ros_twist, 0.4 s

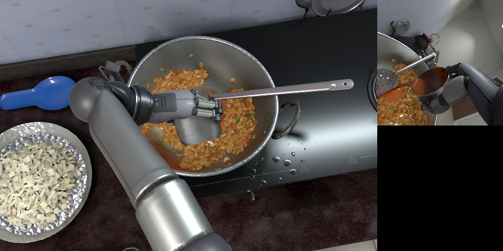R 413 -524 321, -31 -24 -92, -68 -63 39, 79, tips 12 -7 104, 18 87 105, 3 82 105, -11 81 102. Camera 255 -291 1000, 21 -29 -93, -82 -58 -1

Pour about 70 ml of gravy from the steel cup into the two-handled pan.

twist: {linear: {x: 0.000, y: 0.000, z: 0.000}, angular: {x: 0.00, y: 0.00, z: 0.00}}
gripper: {position: 0.064}
thumb: {thumb_x: 0.000, thumb_y: 0.000, thumb_z: 0.000}
index: {index_x: 0.000, index_y: 0.000, index_z: 0.000}
middle: {middle_x: 0.000, middle_y: 0.000, middle_z: 0.000}
ring: {ring_x: 0.000, ring_y: 0.000, ring_z: 0.000}
